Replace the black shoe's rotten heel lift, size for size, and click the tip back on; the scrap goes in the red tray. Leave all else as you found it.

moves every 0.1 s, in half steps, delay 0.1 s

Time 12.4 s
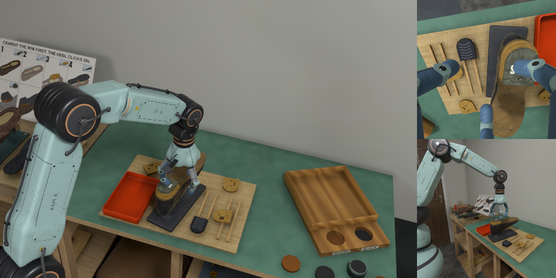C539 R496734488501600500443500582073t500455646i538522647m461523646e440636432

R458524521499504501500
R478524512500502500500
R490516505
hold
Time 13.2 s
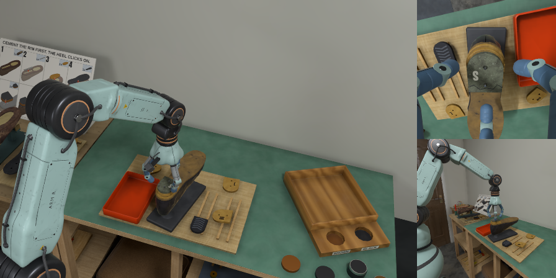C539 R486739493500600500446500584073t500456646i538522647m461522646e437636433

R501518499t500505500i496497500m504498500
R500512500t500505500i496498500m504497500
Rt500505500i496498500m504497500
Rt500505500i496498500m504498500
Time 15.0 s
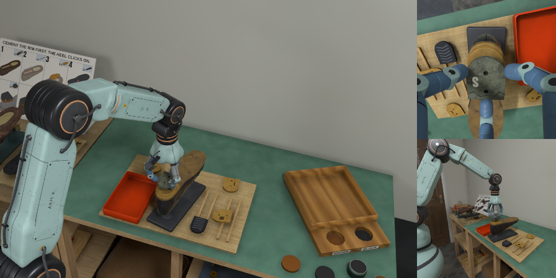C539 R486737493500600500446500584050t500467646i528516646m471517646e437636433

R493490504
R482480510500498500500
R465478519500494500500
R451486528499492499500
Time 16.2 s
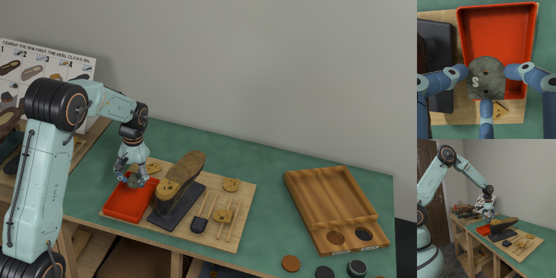C539 R459757508501600498435503576050t500467646i528516646m471517646e432641444

R480570509499492499500
R489554506500494500500
R496538502501496501500
R500526500i490493497m509494497
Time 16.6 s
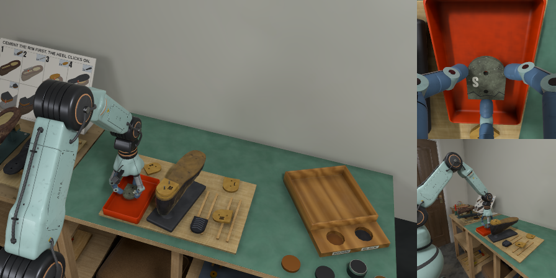C539 R455771510502600497431504572050t500467646i528516646m471517646e433647453

R501522499
R500520500
R500518500
R501518499t500506499i492497498m508496498
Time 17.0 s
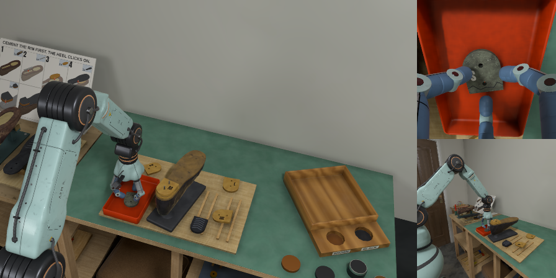C539 R455776510502600497431503572035t500474644i521511644m477512644e434650455

Rt500505500i494498499
Rt500504500m504498500
R500506500t500504500i496499500m503498500
Rt500504500i497498500m503498500
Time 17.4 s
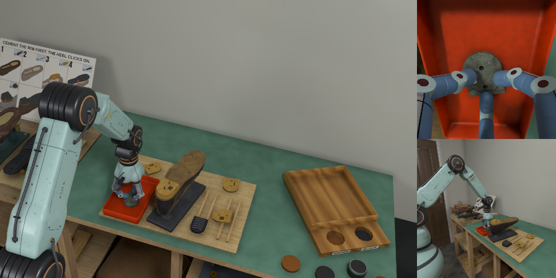C539 R456777510502600497431503572023t500478644i515509643m483509643e434651456

R500500500t500504500m503498500
Rt500504500i497498500m503499500
Rt500504499i497498499m503498499
Rt500504499i497498499m503498499
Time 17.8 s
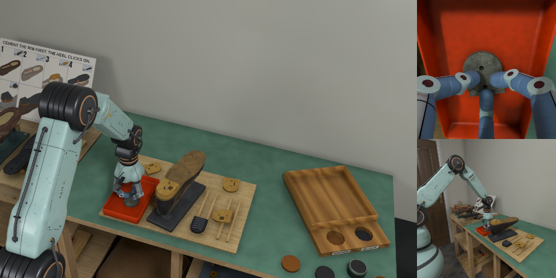C539 R456777510502600497431504572015t500483644i512507643m487508642e434651456

Ri497499499m503498499
Rt500503500i498499500m503499500
Ri498499500m502499500
Rt500497504i504502505m496503505
Rt500498504i503502505m496502505
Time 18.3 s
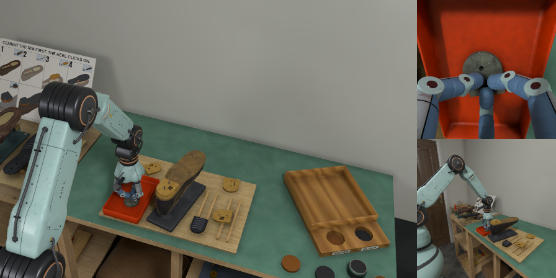C539 R456777510502600497431503572006t500487643i509505642m490506642e434651456

Rt500499503m498501504
R500502500t500488501i513507502m489506502
R500490500500502500500t500473500i527515501m475514501
R500476506500510500500t500471499i532519499m469518500
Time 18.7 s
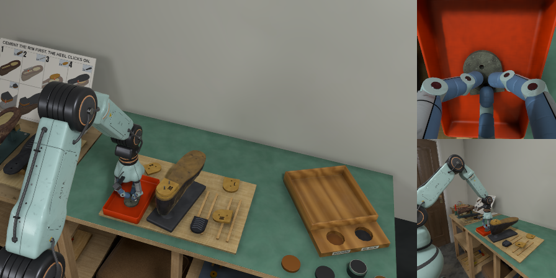C539 R456776510502600497431503572012t500484646i511506645m488507645e434650456

R505468515500528500500t500484500i519511500m481511500
R509466531501548499500t500496500i505503500m495503500
R515470545501564499500t500502501i497498501m503498501
R519478553501574499500m504498500
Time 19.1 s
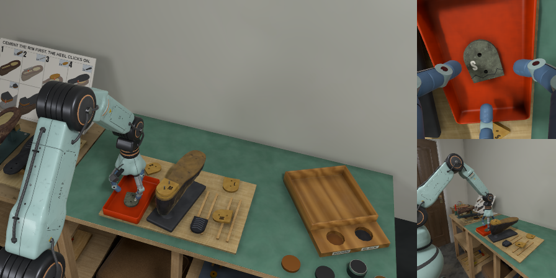C539 R457770513502600497447503585071t500458646i538522646m462522646e433649454

R517486552503578497500
R514490546503580497500
R512494536501580499500
R511496529501580499500
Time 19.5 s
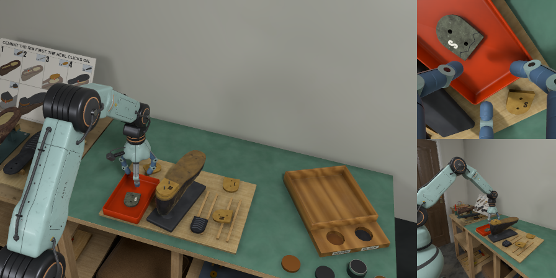C539 R460766525502600498503502600064t500460647i535520647m465520646e435654459

R508498521503582497500
R505498515503582497500
R502500510504580498500
R502500507504580498500
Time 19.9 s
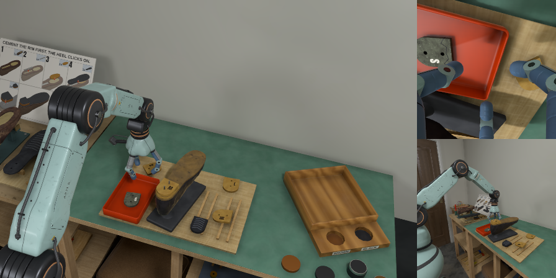C539 R462765530501600498561501579064t500460647i535520647m466520646e437657461

R502500504501580499500
R503500503501580499500
R501500501501582499500
R500500503501580499500
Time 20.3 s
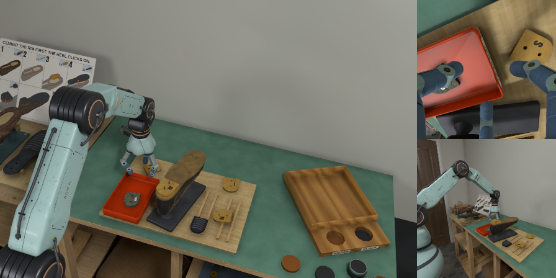C539 R463765531501600498597499523064t500460647i535520647m466520646e437657462

R502500507501580499500
R502500510503582500500
R506500514503582500500
R506502520501582499500
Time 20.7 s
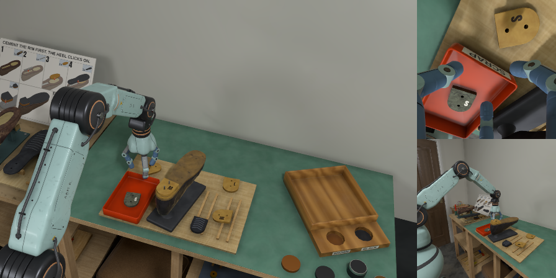C539 R463765532501600499595499470064t500460647i535520647m466520646e437658462

R508504527501582499500
R511506535501580499500
R515510542501580499500
R517514549503578500500
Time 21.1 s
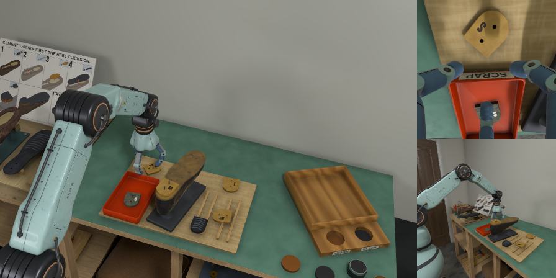C539 R465766538500600499560499420064t500460647i535520647m466520646e439663466

R516518548503570500500
R514522541500562500500
R509524525500546500500
R505522513503530500500
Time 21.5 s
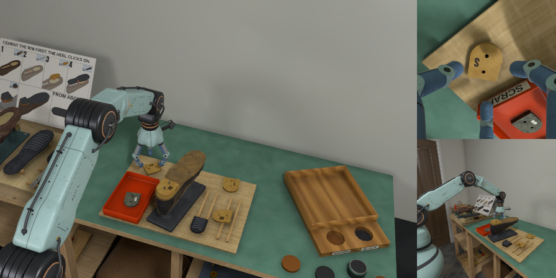C539 R468771548500600499506499400064t500460647i535520647m466520646e442675473

R502512504503514500500
hold
hold
R500500500
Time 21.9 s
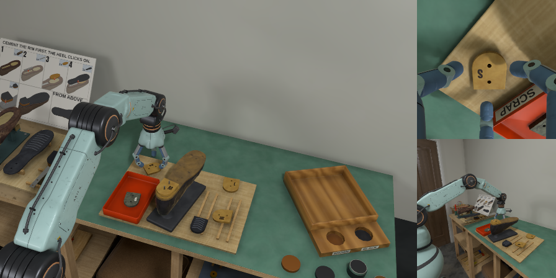C539 R469773549500600500496500400064t500460647i535520647m466520646e442676474

R501508496
R504516493
R503518494
R501520499
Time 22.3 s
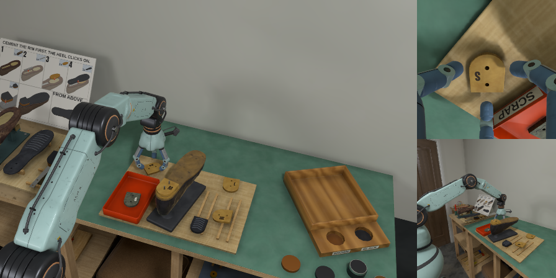C539 R469775548500600500497500400064t500460647i535520647m466520646e443676474

R500520500
R500516500
R500510500
hold
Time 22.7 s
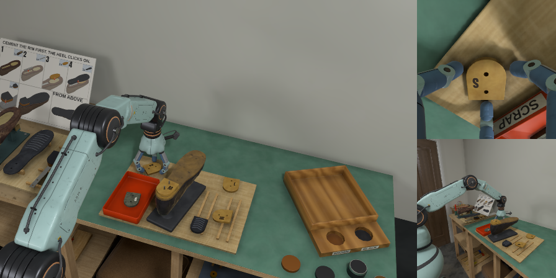C539 R469779548500600500497500400064t500460647i535520647m466520646e443678475

hold
Rt500506500i495497500m504498500
hold
Rt500506500m504498500
Rt500506500i495497500m504497500
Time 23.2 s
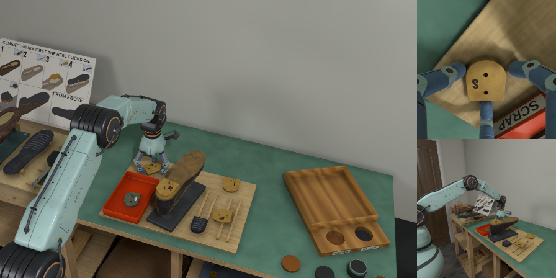C539 R469779548500600500497500400058t500465647i533519647m468519646e443678475

Rt500501500i495497500m499500500
Ri495497500m499500500
Rt500505499i496497499m504497499
Rt500509497i492495497m509494497
R499498501
R500488500i492495497m508495498
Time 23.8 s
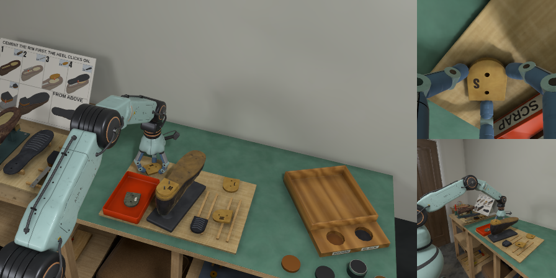C539 R469779548500600500497500400052t500467647i530517647m469518646e443678475

R500478500t500507498
R500472500
R500476500
hold
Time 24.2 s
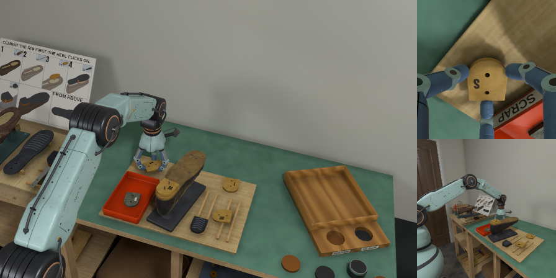C539 R469775548500600500497500400052t500468646i529517646m470518646e443676474

hold
hold
R500488497500488500500
R501476493500474500500
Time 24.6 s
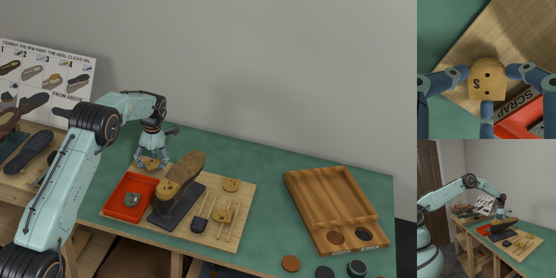C539 R469773548500600500498500400052t500468646i529517646m470518646e443675473

R505464483500458500500
R509458473500444500500
R512452461500430500500
R514448453497422500500
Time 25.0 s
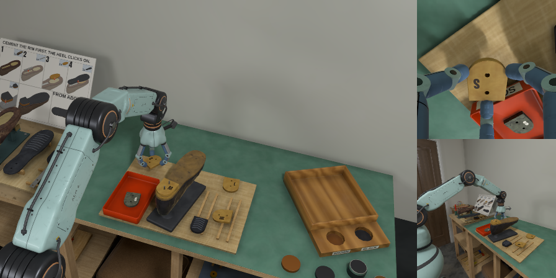C539 R471765544500600501533501406052t500468646i529517646m470518646e442666468

R515448449497420500500
R517452447500420500500
R517452447500420500500
R517452447497420500500
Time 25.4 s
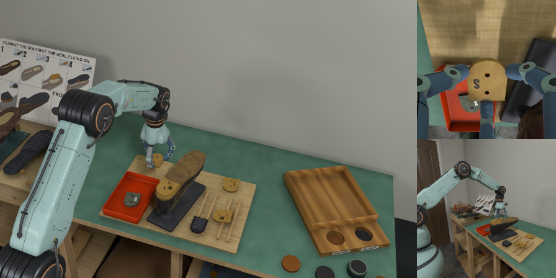C539 R474755534500600501576500435052t500468646i529517646m470518646e441658461

R517456447497420500500
R515458449499418501500
R515460449499418501500
R516460451500418500500
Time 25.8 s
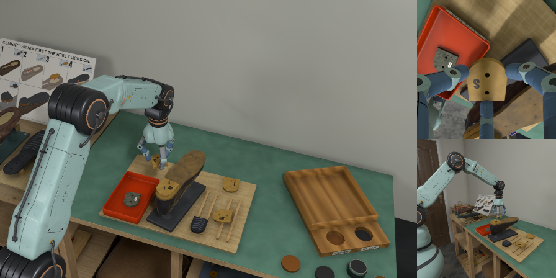C539 R477746522500600501600500491052t500468646i529517646m470518646e440648451

R514464453499420499500
R514468453497420500500
R514472456497420500500
R514476456499418501500
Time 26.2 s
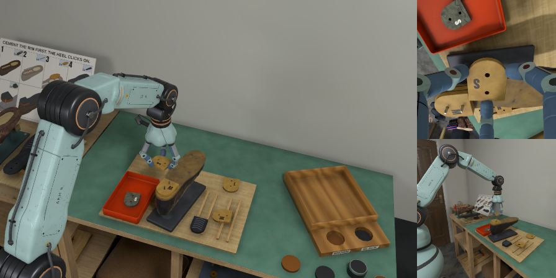C539 R481738512500600501587499550052t500468646i529517646m470518646e439642443

R513480457499418501500
R513486460499418499500
R512492461499418499500
R512498464500418500500
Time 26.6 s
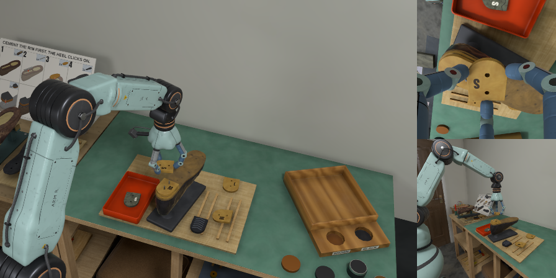C539 R484733502500600501541499591052t500468646i529517646m470518646e437638436

R509506467499420501500
R509510470497422500500
R508514477499428499500
R504518484500438500500
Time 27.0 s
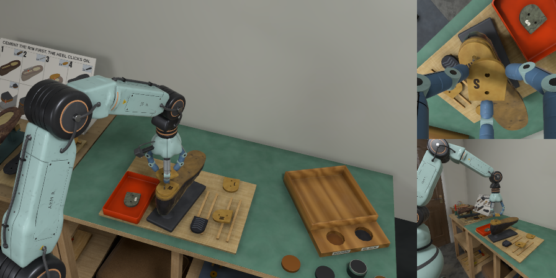C539 R486734494500600500475500597052t500468646i529517646m470518646e436635432

R501516490500454500500i493494498m507494498
R501510496499470499500
R501504499499484499500
hold
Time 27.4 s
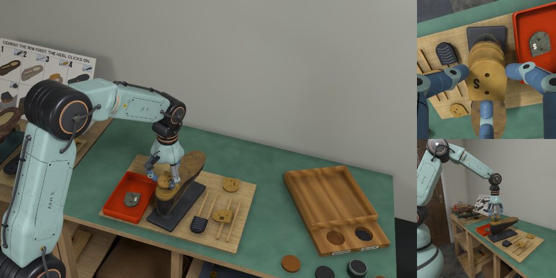C539 R487737492501600500447500585052t500468646i529517647m470518646e437635432

hold
R499506499501500501500
R498514496
R500516497501500501500
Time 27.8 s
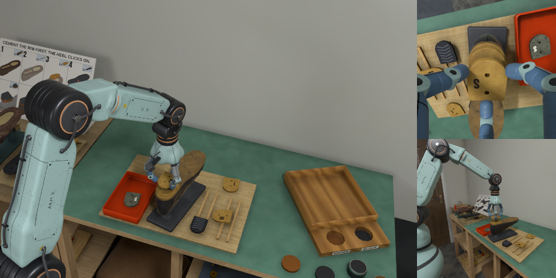C539 R487738492500600501445500584052t500468647i529517647m470518646e437636432

R500516500
R500516500
R500514500
hold
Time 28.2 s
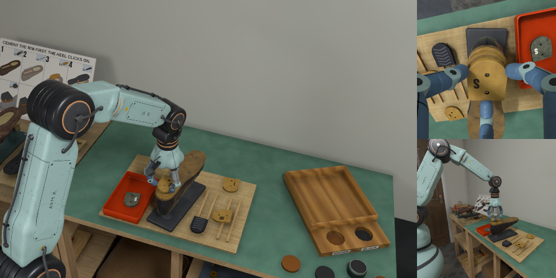C539 R486742492500600501445499584052t500468647i529517647m470518646e438636433

hold
R500500500
hold
Rt500505499i495495498m506496499
Rt500502500i498498500m502499500
R500498500t500499500i501501500m499501500
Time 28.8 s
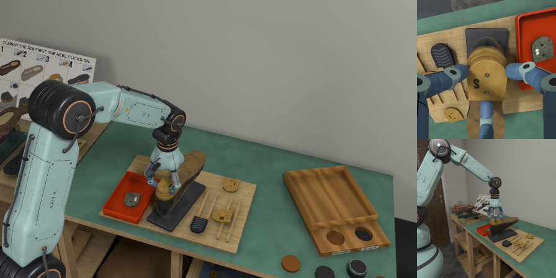C539 R487742492500600501445499584052t500468647i530517647m470518646e438636434

Rt500497500i503502500m497502500
R500496500t500495500i504503500m495502500
R500486500t500490500i507504500m493504500
R501476499t500493500i505503500m496502500
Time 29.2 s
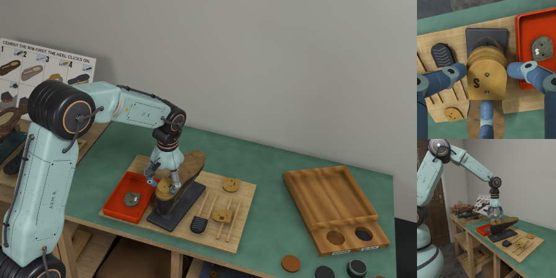C539 R486742492500600501445499584058t500464647i532518647m467519647e438636433

R513468495500498500500
R527464489500496500500
R545476482500494500500
R562490476500492500500
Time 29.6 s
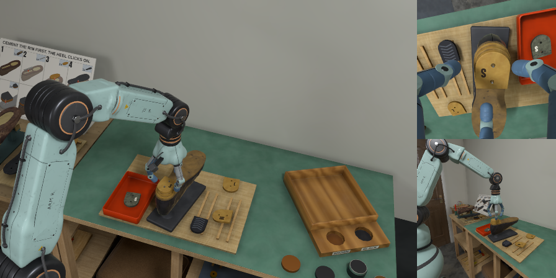C539 R489735491500600501444499583069t500457647i537521647m463521647e437635431

R570516472500490500500
R570540475500490500500
R560566483499490499500
R549586489499490499500
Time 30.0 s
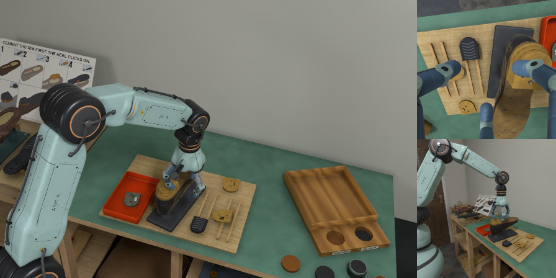C539 R504738485499600502438498579069t500457647i537521647m463521647e445638433

R535598495499490499500
R523598499501492499500
R511594502501494499500
R506578503500496500500
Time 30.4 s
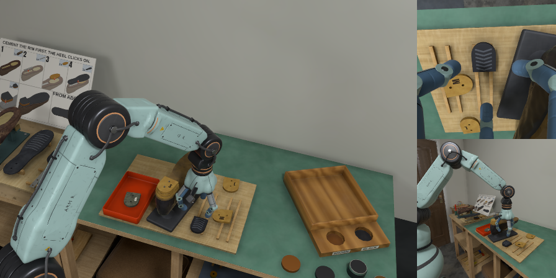C539 R512759484499600501433499574069t500457647i537521647m463521647e456646440

R501560501500496500500
R499540501
R497518500
hold
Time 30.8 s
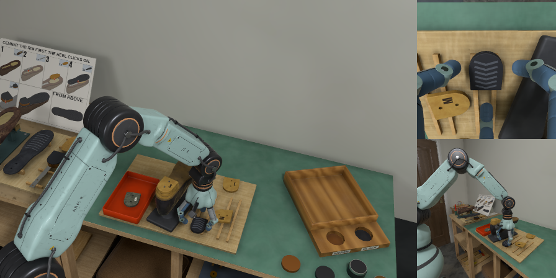C539 R513773484499600501431499572069t500457647i537521647m463521647e461653445

R500500500
hold
R500502500t500506500i496497500m504497500
R500510500499500499500
R500520500t500506500i495497500m504498500
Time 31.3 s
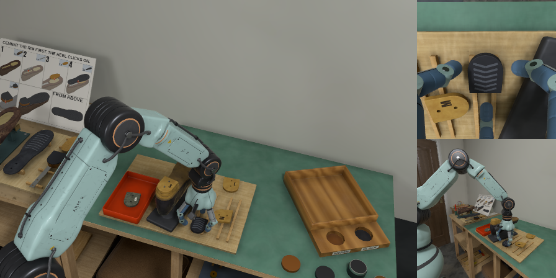C539 R513773484500600501431499572065t500460647i535520647m465520647e461653445

R500520500t500506500i495498500m505498500
R500514500t500506500i495498500m505498500
Rt500506500i495498500m504497500
Rt500501500i495497500m501499500
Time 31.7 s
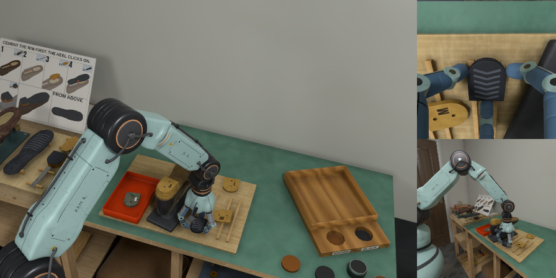C539 R513777484500600500431500572053t500467647i530517647m470518647e462654446

Rt500504499i496497499m504497499
Rt500510497i490493496m512493496
Rt500516494i483490493m519489493
Rt500517494i481489492m520488492
hold
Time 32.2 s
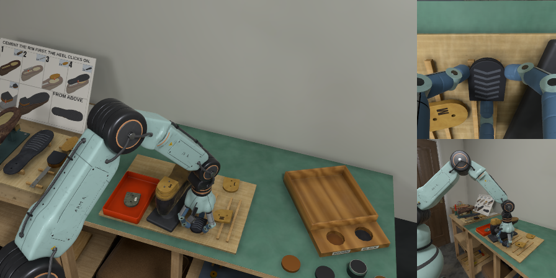C539 R513777484500600500431500572048t500469646i528516646m471517646e462654446

R500498500
R500490500i482489492
R500482500
R500476500
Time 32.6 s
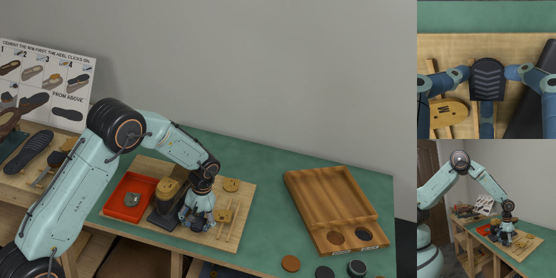C539 R513775484500600500431500572047t500470646i527516646m471517646e462654446

R500474500
R500484500
hold
R500500500
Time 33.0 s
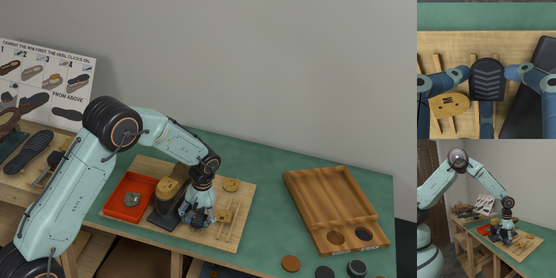C539 R513771484500600500431500572047t500470646i527516646m471517646e460652444

hold
R500498500
R500484500500502500500
R499468499
R496446499500504500500
R493426499500506500500
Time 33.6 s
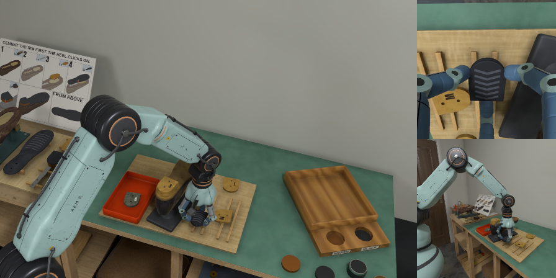C539 R512766484500600500432500573047t500470646i527516646m471517646e457648442

R483412500499506499500
R473404502499508499500
R462404508500510500500
R451412514499510501500
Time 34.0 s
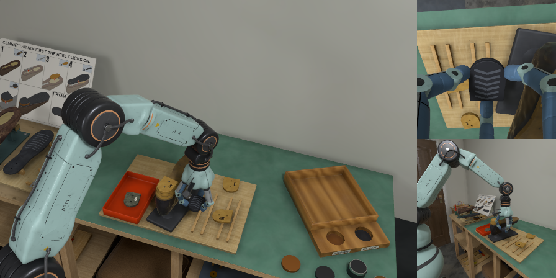C539 R509749484501600500435501576047t500470646i527516646m471517646e450642437

R440432520499510501500
R434454526500510500500
R436482527500508500500
R441504524500508500500
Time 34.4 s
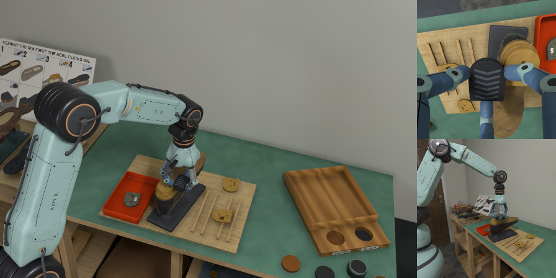C539 R496734488501600500441501581047t500470646i527516646m471517646e440636432

R459520517
R478524509499504501500
R490516505
hold
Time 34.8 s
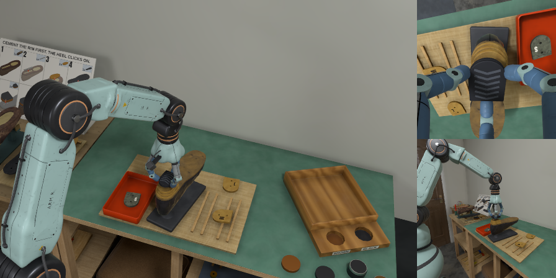C539 R487737492501600499445501584047t500470646i527516646m471517646e437636432

hold
hold
R500506500500498500500t500523490i473483486m528483486
R501514499500496500500t500528487i467479481m534480480
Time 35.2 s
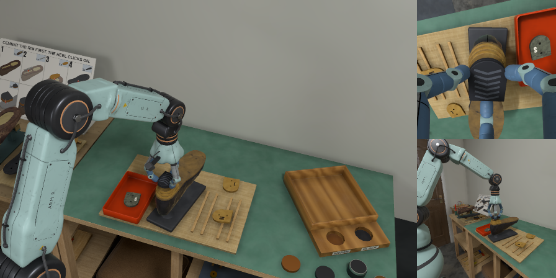C539 R487738492501600499445501583048t500470646i527517646m471517646e437636433

R500520497t500529486i467479480
R498520496501496499500m534480480
R496518493
R494526489500496500500
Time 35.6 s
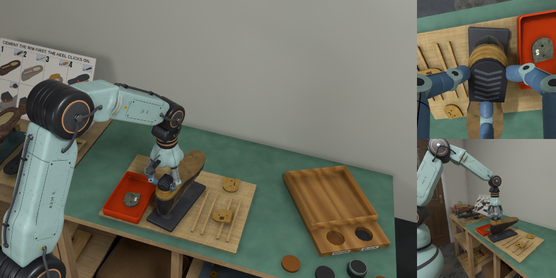C539 R487740492502600500443501582047t500471646i527518646m472516646e437636433

R495532490499496501500
R494536492
R494536492
hold
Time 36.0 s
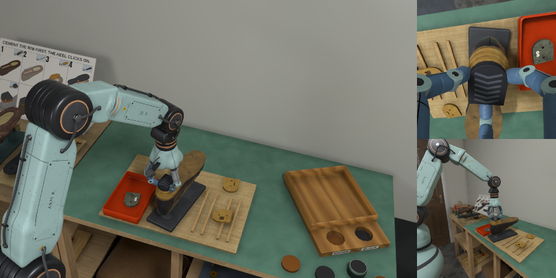C539 R486741492502600501441500581047t500471645i524519644m469517645e437636433

hold
R496526493
R497520494
R497512497
R497506497
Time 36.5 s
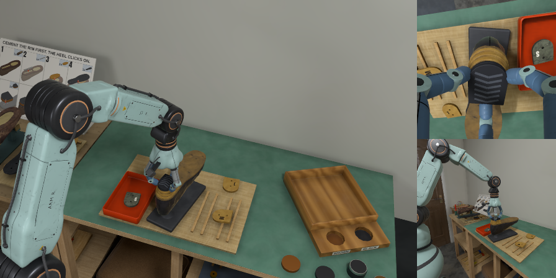C539 R487741492502600501441501581047t500471645i525519644m469517645e437636433

R497500497
R499496499
R499496499
hold
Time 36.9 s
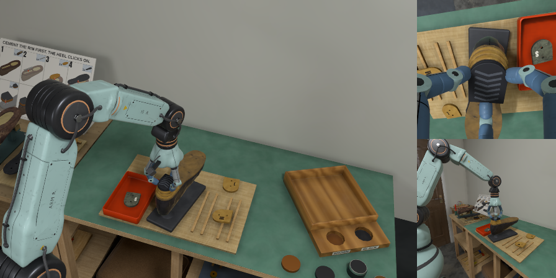C539 R487740492501600500441501581047t500471646i525519645m470517645e437636433

Ri468478481
hold
Rt500521491i475483487m528485487
R497494497t500507498i491494497m510494497
Rt500499500i501500500m499500500
R499494499t500497500i503501500m498501500
R499492499t500496500i504502500m497502500
R500484497t500486500i512505500m491506500
